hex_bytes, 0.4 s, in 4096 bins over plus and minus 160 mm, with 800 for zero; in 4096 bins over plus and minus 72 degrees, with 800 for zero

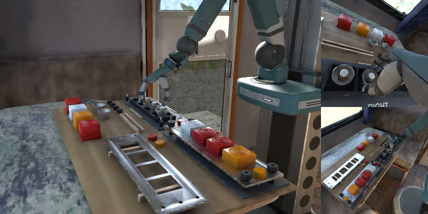R -21 306 1034, -1 98 -20, -100 0 5, 51, tips 15 14 124, 24 80 125, 6 80 125. Base. Camera 681, 0 30 95, 100 0 0

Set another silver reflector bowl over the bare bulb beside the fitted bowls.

8B69126198047EA7E4787800800800800800800800800800800800800
